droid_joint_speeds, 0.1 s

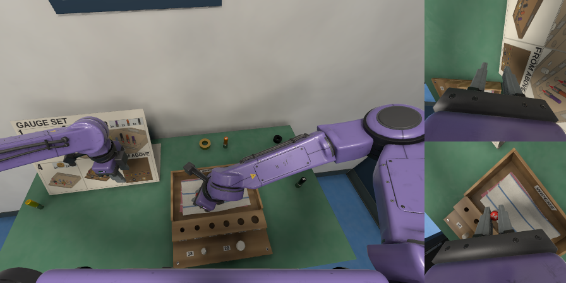R joints 95 25 64 128 45 58 30, 332 46 114, 16 39 -91, 93 -38 0, 17. L joints 134 69 30 126 -65 -80 -17, 400 300 147, 0 0 -100, 100 3 0, 36. Torso joints 802. Base. Head 0 54. Camera 124 0 708, 59 0 -81, 0 -100 0

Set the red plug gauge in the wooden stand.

[-0.21, -0.52, 0.03, -0.02, -0.34, 0.21, 0.35, 1.00, 0.00, -0.01, 0.00, -0.01, 0.00, 0.00, 0.00, 0.62, -0.001, 0.000, 0.000, 0.00, 0.00, 0.00]
